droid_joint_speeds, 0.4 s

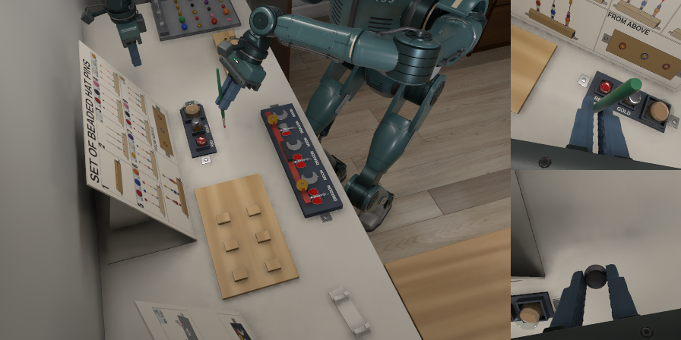R joints 110 46 -106 60 -77 95 -143, 564 -390 119, 1 0 -100, -41 -91 0, 24. L joints 109 9 -96 87 -104 72 -114, 544 -67 146, 56 -17 -81, -29 -96 0, 7. Torso joints 248. Base. Camera 1025 535 843, -43 -45 -78, -70 72 -3

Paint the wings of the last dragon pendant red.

[0.00, 0.00, 0.00, 0.00, 0.00, 0.00, 0.00, 0.84, -0.28, -0.19, 0.09, -0.64, 0.23, -0.39, -1.16, 1.00, 0.000, 0.000, 0.000, 0.000]
